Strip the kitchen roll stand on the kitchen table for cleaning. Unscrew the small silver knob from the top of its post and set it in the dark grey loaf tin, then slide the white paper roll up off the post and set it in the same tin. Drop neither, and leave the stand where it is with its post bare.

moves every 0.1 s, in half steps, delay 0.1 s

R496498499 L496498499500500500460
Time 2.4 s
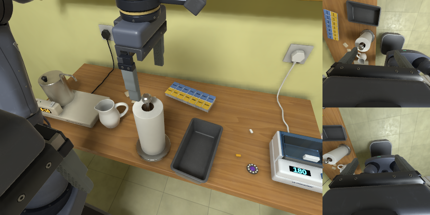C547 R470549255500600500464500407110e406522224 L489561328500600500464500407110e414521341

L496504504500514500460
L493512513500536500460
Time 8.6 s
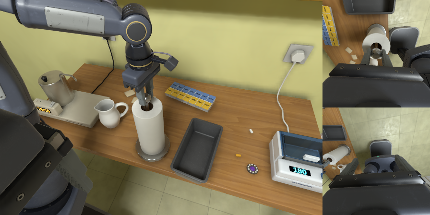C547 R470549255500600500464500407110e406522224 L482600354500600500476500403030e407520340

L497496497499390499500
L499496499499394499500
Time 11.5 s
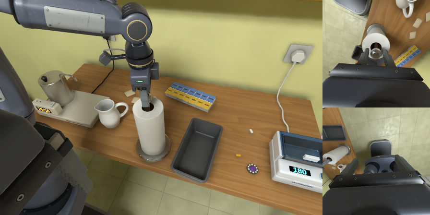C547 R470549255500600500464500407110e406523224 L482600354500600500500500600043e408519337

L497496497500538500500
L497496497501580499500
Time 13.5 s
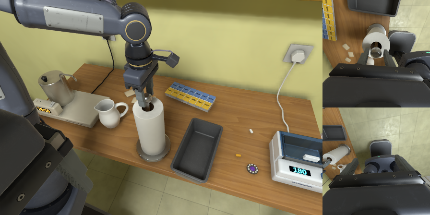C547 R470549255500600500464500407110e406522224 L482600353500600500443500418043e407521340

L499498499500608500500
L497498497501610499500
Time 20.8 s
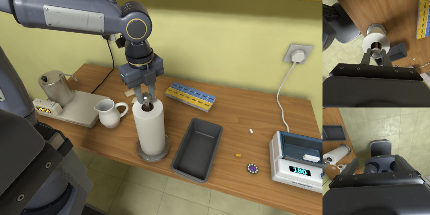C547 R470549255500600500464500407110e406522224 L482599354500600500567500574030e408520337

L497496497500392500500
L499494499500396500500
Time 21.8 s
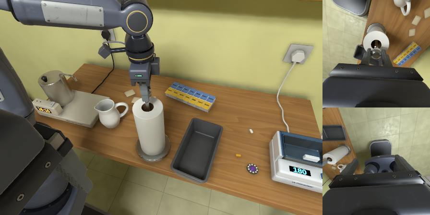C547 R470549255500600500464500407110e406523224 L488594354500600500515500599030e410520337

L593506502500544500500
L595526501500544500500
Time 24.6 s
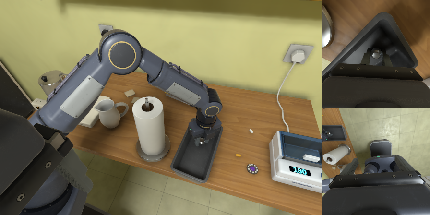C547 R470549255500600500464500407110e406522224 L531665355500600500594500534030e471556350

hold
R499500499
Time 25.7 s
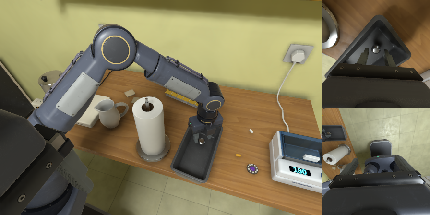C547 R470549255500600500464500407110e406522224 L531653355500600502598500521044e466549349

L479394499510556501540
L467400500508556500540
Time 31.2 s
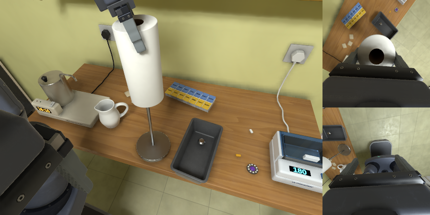C547 R470549255500600500464500407110e406523224 L482548354525597506522500403091e397518329

hold
hold
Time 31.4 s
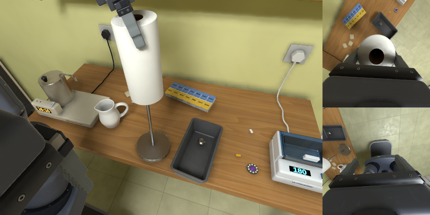C547 R470549255500600500464500407110e406523224 L482548353525597506522500403091e397518330

L497498500500502500497
hold
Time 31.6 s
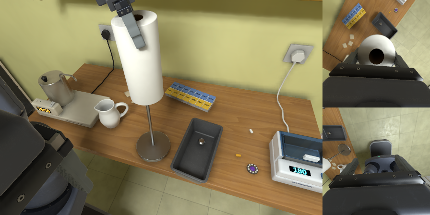C547 R470549255500600500464500407110e406523224 L482548354525597505521500402091e397518330

hold
L510498493500502500500
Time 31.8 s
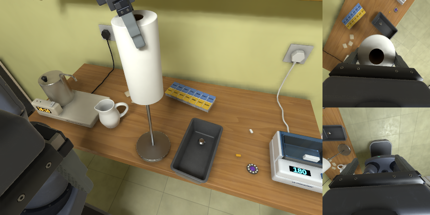C547 R470549255500600500464500407110e406523224 L483548354525597505521500402091e397518330

L526496483500506500500
L551498474500514503500
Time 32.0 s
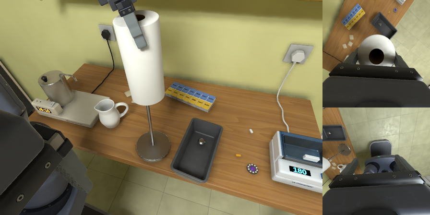C547 R470549255500600500464500407110e406523224 L486548352525597505519500402091e399518331

L572502466500520506500
L581520463500522506500
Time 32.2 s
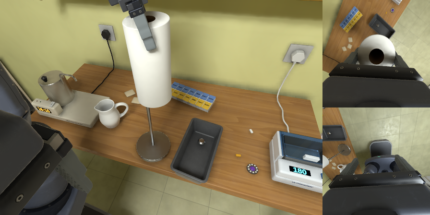C547 R470549255500600500464500407110e406523224 L494548349523597503512500401091e408519335

L578538460500524506500
L567556466500524506500
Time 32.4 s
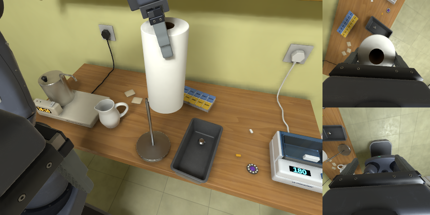C547 R470549255500600500464500407110e406523224 L505554344520598501500501400091e416520338

L558570469499524504500
L553576473499524504500
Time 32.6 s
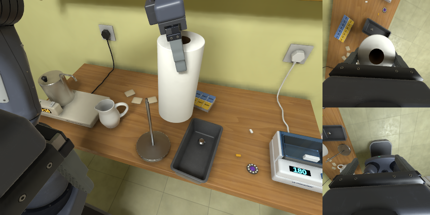C547 R470549255500600500464500407110e406523224 L510561341519598499494500400091e422522340

L549578474500524506500
L547580476502524507500
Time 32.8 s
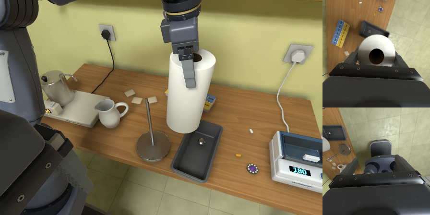C547 R470549255500600500464500407110e406522224 L517572338515599497482500402091e428523341

L547580476502524507500
L546582477502524504500
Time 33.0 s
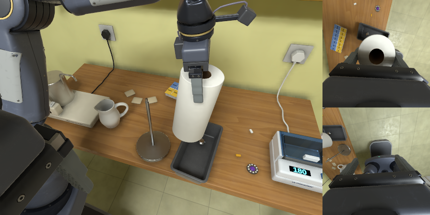C547 R470549255500600500464500407110e406522224 L521579336513599497475500403091e435526343

L540582480502522504500e557530515
L528574485502520504500
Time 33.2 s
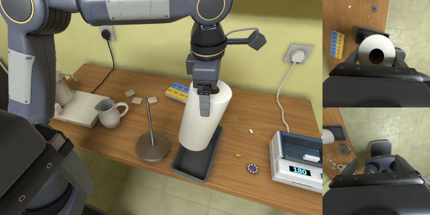C547 R470549255500600500464500407110e406523224 L526589334511599496467500406091e442529344

L515564492502516504500
L505544494501512501500
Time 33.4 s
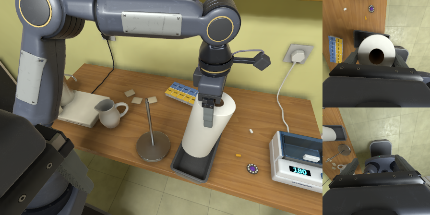C547 R470549255500600500464500407110e406523224 L529598333508600496460500408091e445531345

L500524497501506501500
L496508499
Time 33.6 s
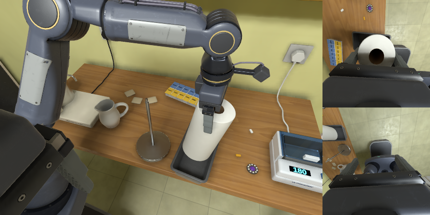C547 R470549255500600500464500407110e406523224 L529600333508600497458500409091e446532345

L497500500500502500500
L497498500
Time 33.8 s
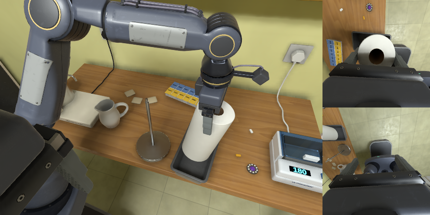C547 R470549255500600500464500407110e406523224 L529600333508600497458500409091e446532345

hold
hold
hold
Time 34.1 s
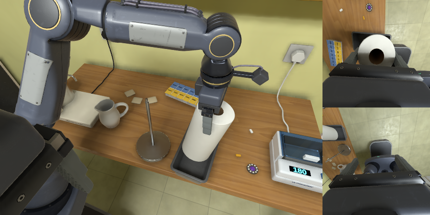C547 R470549255500600500464500407110e406523224 L529600333508600496457500410091e446532345

L497512497
L497528497
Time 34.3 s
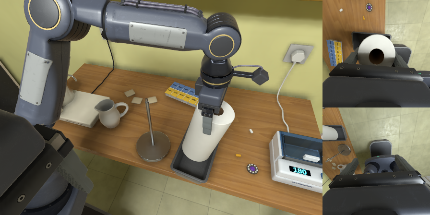C547 R470549255500600500464500407110e406523224 L529601333508600496457500409091e447532345

L499544499
L499550499
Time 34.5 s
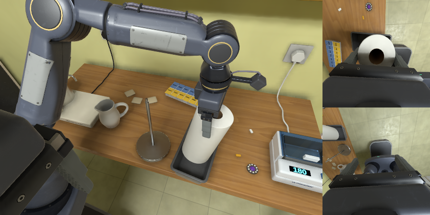C547 R470549255500600500464500407110e406523224 L529606333508600496457500409091e448533346

L497542500
L497526500
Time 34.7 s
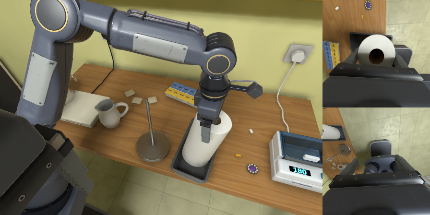C547 R470549255500600500464500407110e406523224 L529611333508600496457500410091e449534346

L496516499
L496516499500498500518
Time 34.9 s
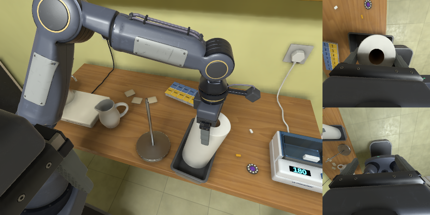C547 R470549255500600500464500407110e406522224 L529613333508600496457500410093e449534346

L499512499
hold
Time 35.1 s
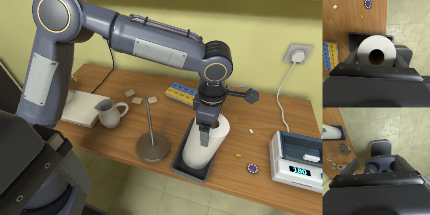C547 R470549255500600500464500407110e406523224 L529614333508600496458500409093e449534347

hold
hold
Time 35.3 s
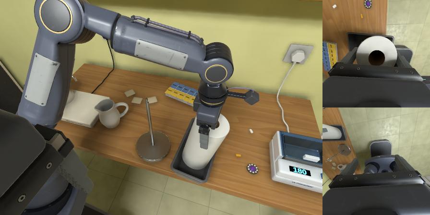C547 R470549255500600500464500407110e406523224 L529615333508600496458500409110e449534347

hold
hold
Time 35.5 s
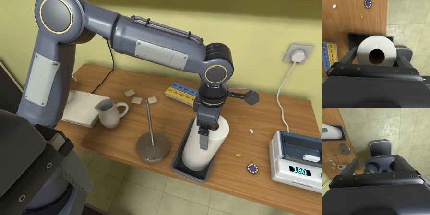C547 R470549255500600500464500407110e406523224 L529615333508600496458500409110e449534347

L497498500
hold
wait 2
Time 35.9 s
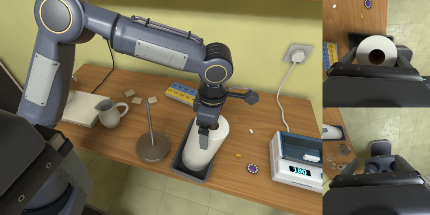C547 R470549255500600500464500407110e406523224 L529615333508600496458500409110e449534347

L499486499
L500470497
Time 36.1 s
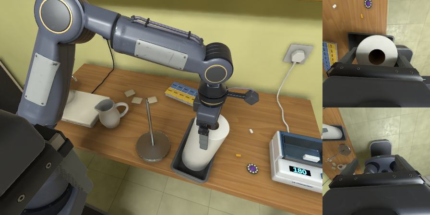C547 R470549255500600500464500407110e406523224 L529614333508600496458500409110e449534346

L503446494
L505426494
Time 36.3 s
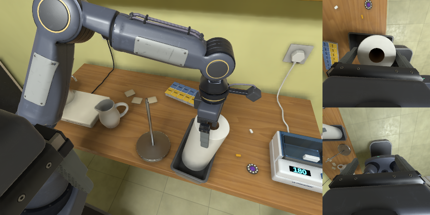C547 R470549255500600500464500407110e406523224 L530606332508600496458500409110e449533346

L503414491
L493416490
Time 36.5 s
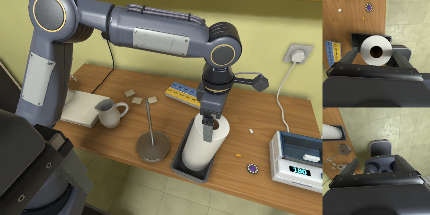C547 R470549255500600500464500407110e406523224 L530599332508600496458500409110e448532345

L481430491
L473448491
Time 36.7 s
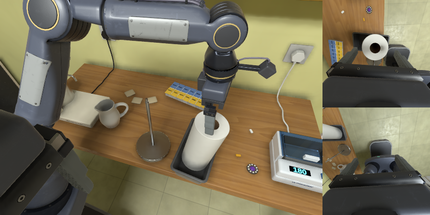C547 R470549255500600500464500407110e406523224 L528592331508600496458500409110e446531344

L476464491
L481480494
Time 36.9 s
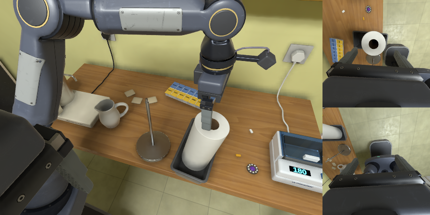C547 R470549255500600500464500407110e406523224 L525587330508600496458500409110e443529343

L490490496
hold
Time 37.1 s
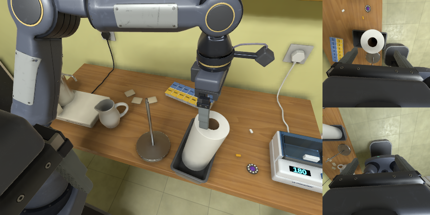C547 R470549255500600500464500407110e406523224 L525586330508600496458500409110e442529343

L499498499
hold
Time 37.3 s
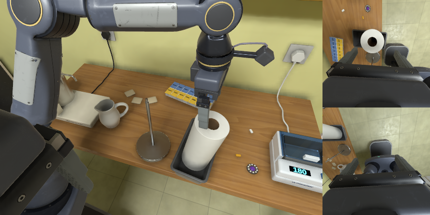C547 R470549255500600500464500407110e406523224 L525586330508600496458500409110e442529343

hold
hold
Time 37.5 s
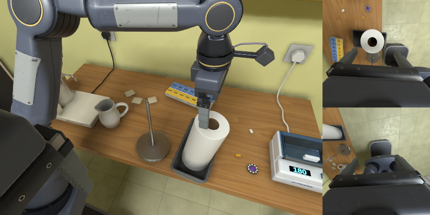C547 R470549255500600500464500407110e406523224 L525586330508600496458500409110e442529343

hold
hold
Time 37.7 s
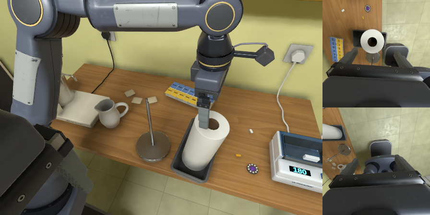C547 R470549255500600500464500407110e406523224 L525586330508600496458500409110e442529343

hold
hold
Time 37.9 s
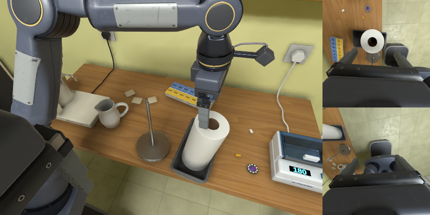C547 R470549255500600500464500407110e406523224 L525586330508600496458500409110e442529343

done
